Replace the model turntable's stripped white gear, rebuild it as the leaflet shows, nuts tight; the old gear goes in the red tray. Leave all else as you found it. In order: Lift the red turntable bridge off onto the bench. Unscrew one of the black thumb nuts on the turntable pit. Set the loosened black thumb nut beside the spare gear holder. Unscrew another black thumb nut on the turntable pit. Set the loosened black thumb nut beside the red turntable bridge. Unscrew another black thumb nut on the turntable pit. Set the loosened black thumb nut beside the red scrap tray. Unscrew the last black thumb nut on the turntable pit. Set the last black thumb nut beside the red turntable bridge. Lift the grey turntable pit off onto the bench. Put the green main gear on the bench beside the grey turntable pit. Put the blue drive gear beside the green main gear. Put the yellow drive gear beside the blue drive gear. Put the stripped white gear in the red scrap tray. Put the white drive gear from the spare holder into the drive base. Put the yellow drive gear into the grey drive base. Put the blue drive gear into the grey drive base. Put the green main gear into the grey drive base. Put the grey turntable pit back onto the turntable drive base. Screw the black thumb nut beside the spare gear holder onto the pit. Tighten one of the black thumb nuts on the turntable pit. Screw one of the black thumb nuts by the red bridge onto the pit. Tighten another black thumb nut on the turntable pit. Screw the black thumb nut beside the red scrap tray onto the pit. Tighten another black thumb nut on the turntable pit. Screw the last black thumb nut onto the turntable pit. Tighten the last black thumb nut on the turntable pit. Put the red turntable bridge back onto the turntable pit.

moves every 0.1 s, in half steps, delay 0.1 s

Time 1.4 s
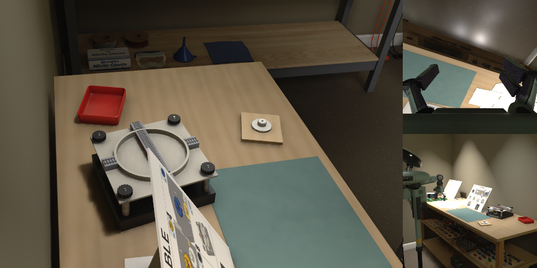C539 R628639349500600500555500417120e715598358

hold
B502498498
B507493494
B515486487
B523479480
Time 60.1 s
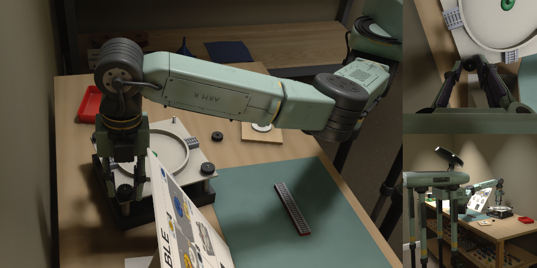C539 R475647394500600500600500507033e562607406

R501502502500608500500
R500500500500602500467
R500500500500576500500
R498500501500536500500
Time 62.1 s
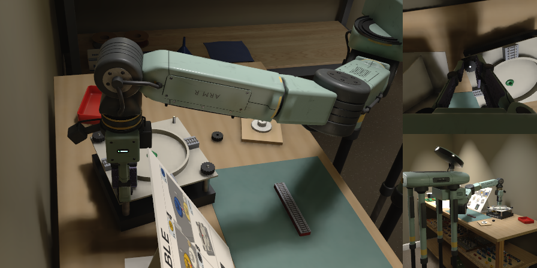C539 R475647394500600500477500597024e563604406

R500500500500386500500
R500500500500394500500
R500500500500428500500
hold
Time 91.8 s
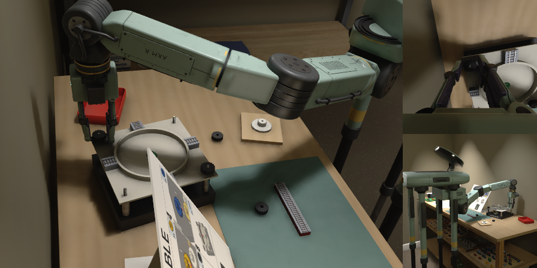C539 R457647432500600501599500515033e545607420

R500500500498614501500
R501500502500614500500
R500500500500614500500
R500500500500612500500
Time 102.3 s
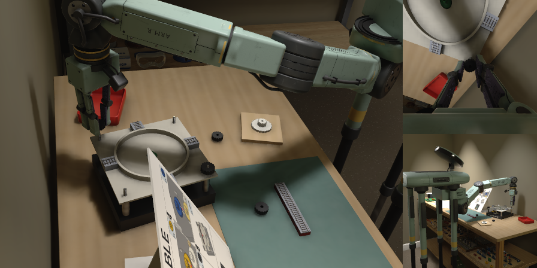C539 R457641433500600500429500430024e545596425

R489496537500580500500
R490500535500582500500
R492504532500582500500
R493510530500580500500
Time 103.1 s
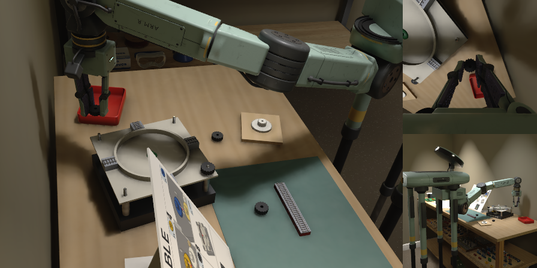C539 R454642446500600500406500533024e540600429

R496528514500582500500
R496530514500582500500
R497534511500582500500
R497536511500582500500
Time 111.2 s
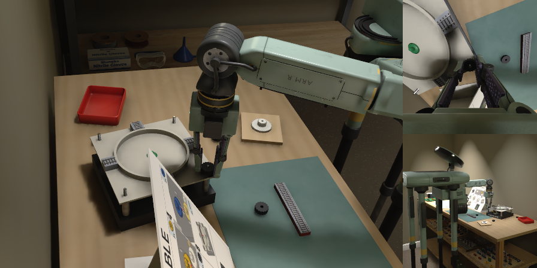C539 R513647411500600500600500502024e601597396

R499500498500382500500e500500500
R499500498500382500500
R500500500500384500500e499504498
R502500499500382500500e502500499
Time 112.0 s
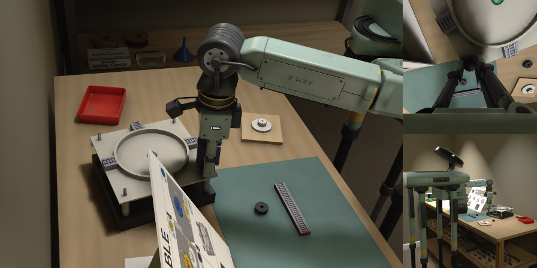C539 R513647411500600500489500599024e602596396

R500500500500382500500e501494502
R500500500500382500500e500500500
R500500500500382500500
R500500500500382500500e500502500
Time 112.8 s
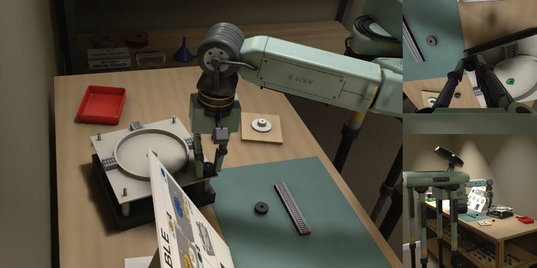C539 R513647411500600500402500479024e602596396

R500502500500390500500e500502500
R499502498500430500500
R499502498500472500500
hold
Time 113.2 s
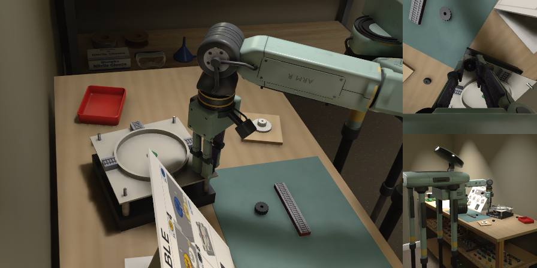C539 R513647412500600500433500426024e602596397

hold
R500502500500510500510
R500502500500526500509
R499502498500560500500
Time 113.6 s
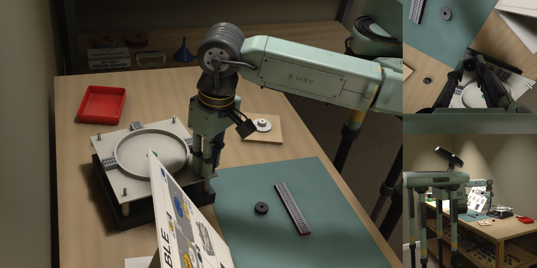C539 R513647411500600500430500429025e602596397

R500500500500592500500
R500500500500610500500e491540486
R500500500500612500500
R500500500500614500500
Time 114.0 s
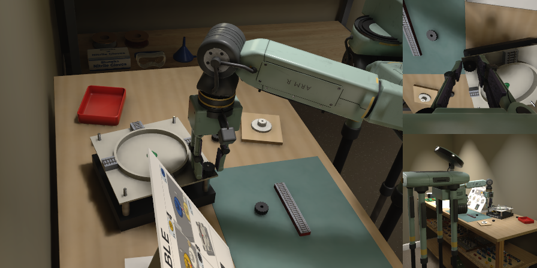C539 R513648411500600500401500485033e601601395

R500500500500614500500e495512497
R500500500500612500500e498498501
R500500500500614500500
R500500500500612500500e501494502
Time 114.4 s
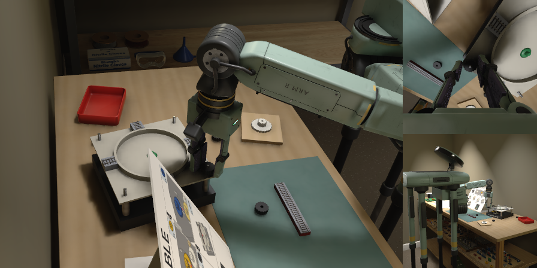C539 R513647411500600500421500561033e600605394

R500500500500612500500
R500498500498612501500e500502500
R500500500500616500500e503496501
R500500500500612500500
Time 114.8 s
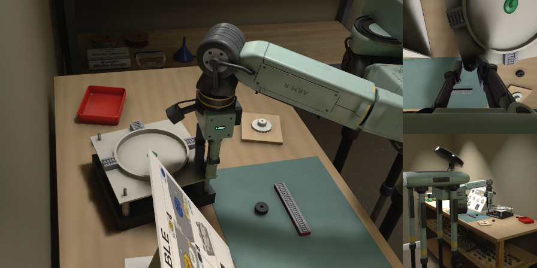C539 R513647411500600500488500599033e600605393

R500500500500612500500e499506498
R498500501500614500500e500498500
R500500500500614500500
R500500500500614500500e503496501
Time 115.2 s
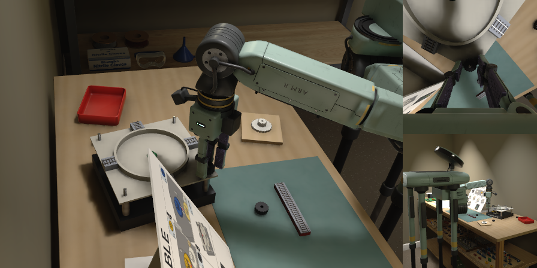C539 R513647411500600500564500577033e600605394

R500502500500612500500e503494501
R500500500500614500500
R500500500500612500500e503494501
R500500500500614500500
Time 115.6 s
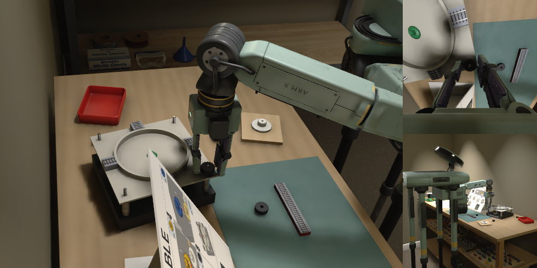C539 R513647411500600500600500508033e600605393

R500498500500614500500e499506498
R500500500500614500500e500498500
R500502500500614500500e501494502
R500500500500614500500
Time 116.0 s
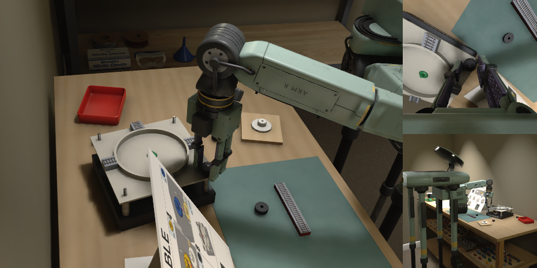C539 R513648411500600500576500435033e600605393

R500500500500610500467
R500500500500578500500
R501500502500538500500
R500500500500474500500
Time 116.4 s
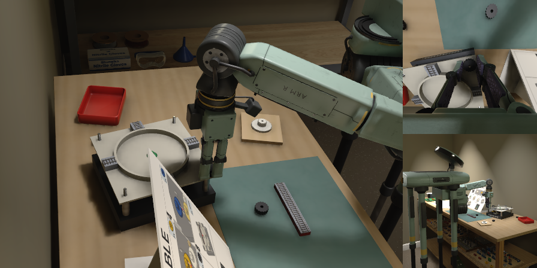C539 R513648411500600500520500402025e599608393

R499500498500418500500
R499500498500388500500
R499500498500382500500
R500500500499382498500e508458512
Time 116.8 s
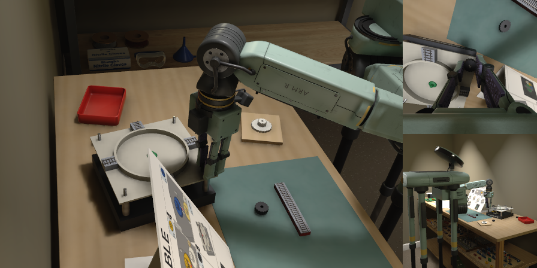C539 R513648411500600500569500428024e600606393

R500500500500382500500
R499500498500380500500
R499500498500382500500
R499500498500384500500e501490504
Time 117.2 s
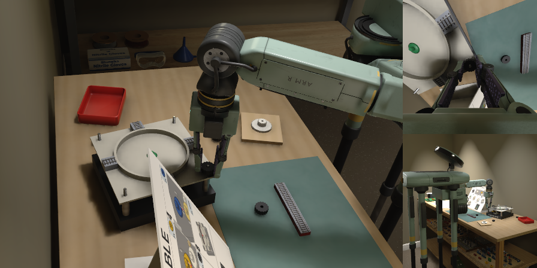C539 R513647411500600500600500503024e601598396

R499500498500384500500
R500500500500384500500e499508496
R500500500500382500500
R499500498502380499500e499506498
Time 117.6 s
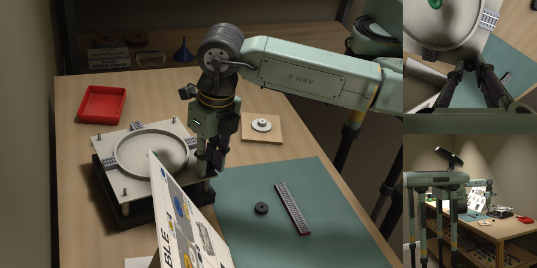C539 R513647411500600500565500576024e602596397

R499500498502384499500e500502500
R499500498500382500500e501498502
R500500500500384500500e502502499
R500500500500384500500e502500499
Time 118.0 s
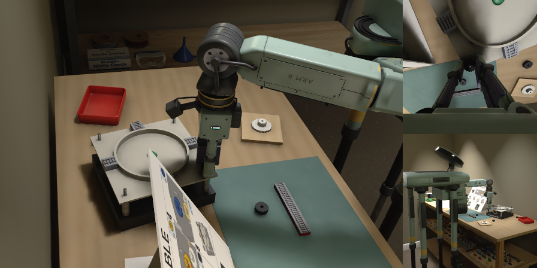C539 R513647411500600500488500599024e602595397

R500500500500384500500e501504497
R500500500500382500500e503496501
R500500500500382500500e501506497
R500500500500384500500e502500499
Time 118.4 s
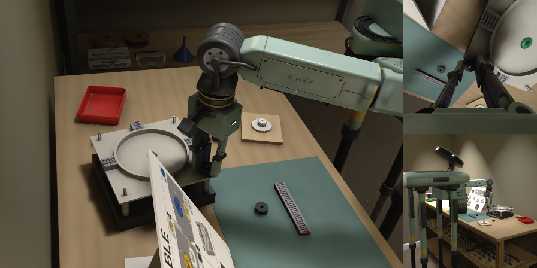C539 R513647411500600500419500558024e602596397

R500500500500382500500e501510496
R500502500500382500500
R500502500500380500500e502502499
R500502500500382500500e502502499
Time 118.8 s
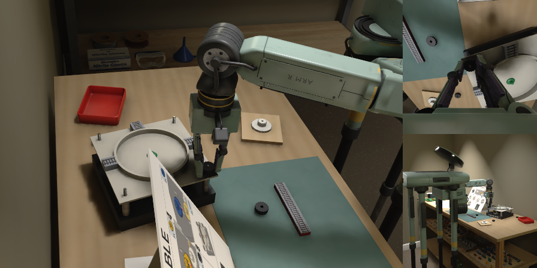C539 R513647411500600500402500479024e602596396

R500502500500392500500
R500502500500430500500
hold
hold
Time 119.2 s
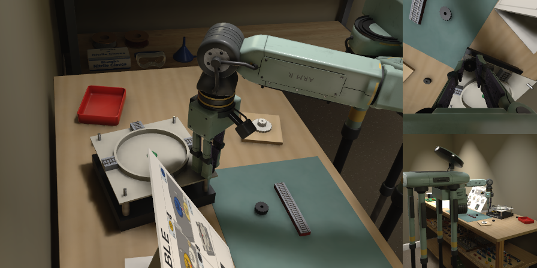C539 R513647412500600500433500426024e602594397

R500502500500500500500
hold
R500502500500502500510
R500502500500512500509
R500502500500526500500
R500500500500560500500
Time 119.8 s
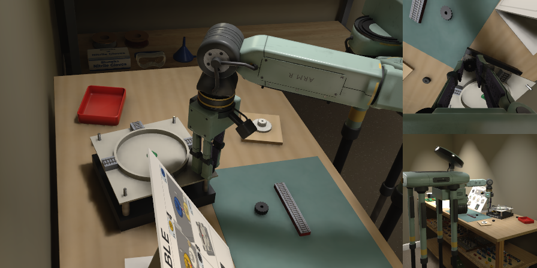C539 R513648411500600500432500427028e602594397

R500498500500592500500
R499500498500610500500e493540485
R500500500500614500500
R500500500500614500500
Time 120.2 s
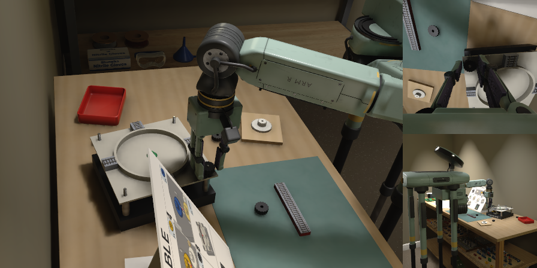C539 R513647411500600500403500475033e601599395

R500500500498614501500
R500500500500614500500e499506498
R500500500500614500500
R499500498500612500500
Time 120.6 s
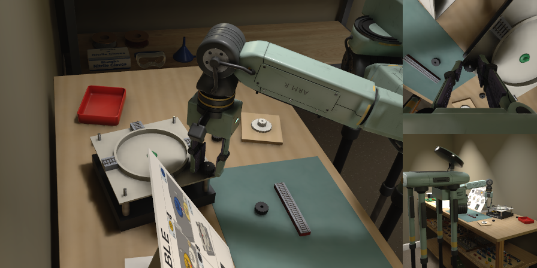C539 R513648411500600500415500553033e600605394

R500502500500614500500e502500499
R500500500500612500500e503492501
R500498500500614500500e503496501
R500500500500614500500e503496501
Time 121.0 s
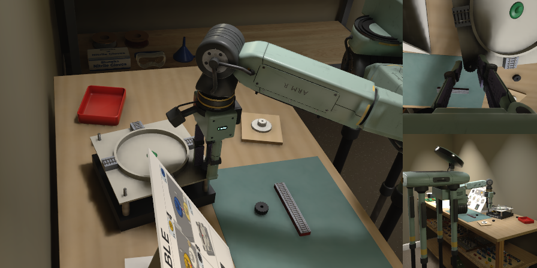C539 R513647411500600500478500598033e600605394

R500502500500612500500
R500500500500612500500e500498500
R498500501500614500500e501494502
R500500500500612500500
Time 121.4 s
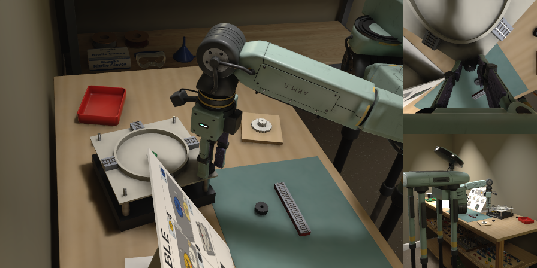C539 R513648411500600500555500583033e600605393

R500500500500614500500e502502499
R500500500500614500500e500498500
R500500500500614500500
R500500500502612499500e501494502
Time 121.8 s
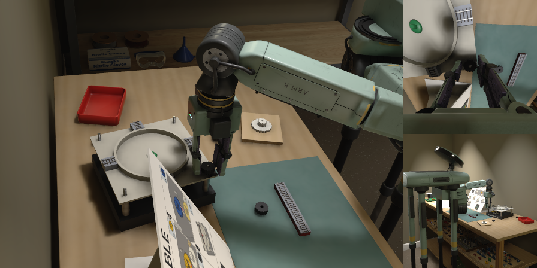C539 R513648411500600500598500518033e600605394

R500500500502614499500
R500498500500612500500e500500500
R501500502500616500500e503496501
R500502500498614501500
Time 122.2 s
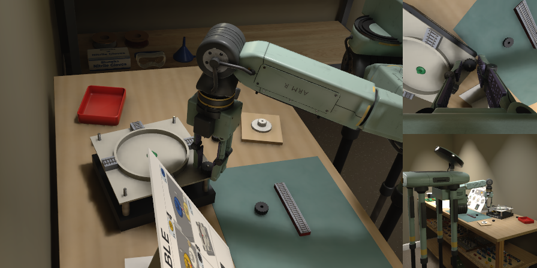C539 R513647411500600501581500442033e600605393

R500500500500606500467
R500500500500580500500
R500500500500536500500
R500500500500472500500e505486503
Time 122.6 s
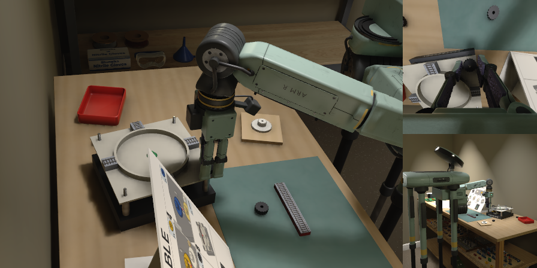C539 R513647411500600500523500403029e599608393

R499500498500418500500
R499500498500388500500
R499500498500382500500
R502500499500382500500
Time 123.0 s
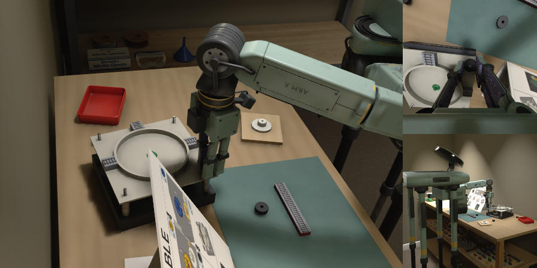C539 R513648412500600500561500421024e600604394

R502500499500380500500
R502500499500382500500
R502500499500382500500e502480508
R502500499500382500500e502486506
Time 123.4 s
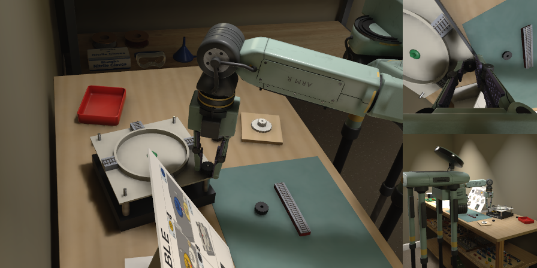C539 R513647411500600500600500492024e602597396

R502500499500380500500e500500500
R500500500500382500500e500500500
R500500500500382500500e499506498
R500500500500382500500e500500500
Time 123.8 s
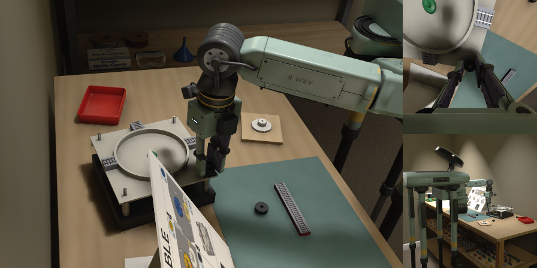C539 R513647411500600500573500568024e602596396

R500500500500384500500e501496502
R500500500500382500500e502500499
R500500500500384500500
R500500500500384500500e499504498
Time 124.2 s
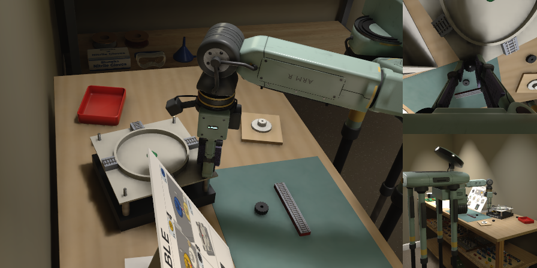C539 R513647411500600500498500600024e602596396

R500500500500382500500e502502499
R500500500500382500500e498514494
R500500500500382500500
R500500500500384500500e502502499
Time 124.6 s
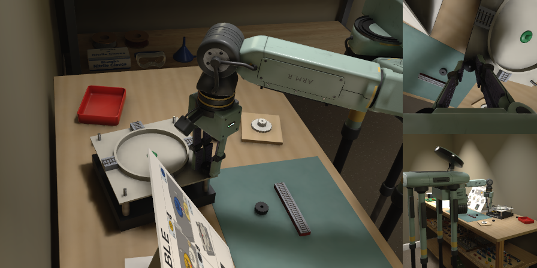C539 R513647411500600500425500566024e602596396

R500500500500382500500e502500499
R499500498500382500500e503498501
R500500500500380500500e502500499
R499502498500384500500
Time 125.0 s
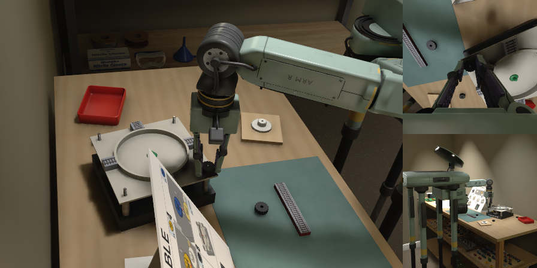C539 R513647411500600500401500489024e602596397

R499502498500392500500
R499502498500428500500
hold
hold
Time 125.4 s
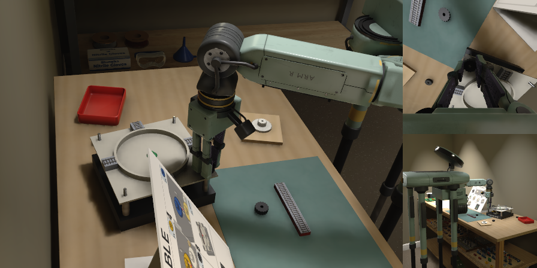C539 R513647412500600501431500427024e602592398

hold
R499502498498510501510
R499502498498526501509e500514494
R499502498500560500500
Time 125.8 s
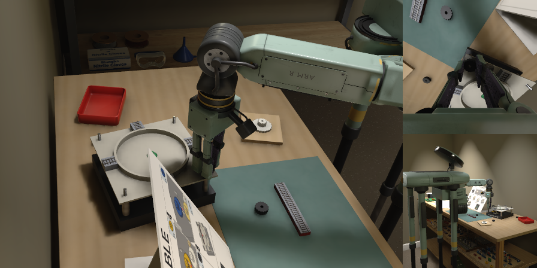C539 R513647412500600500432500427024e602592398

R500500500500594500500
R500500500500612500500
R501500502500614500500
R500500500500612500500
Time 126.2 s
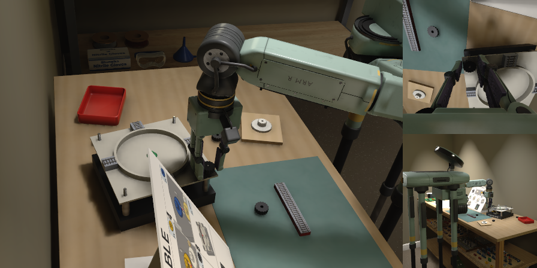C539 R513647411500600500403500476033e601598396

R500500500500614500500
R500500500500612500500
R500500500500614500500e497510497
R500500500500614500500
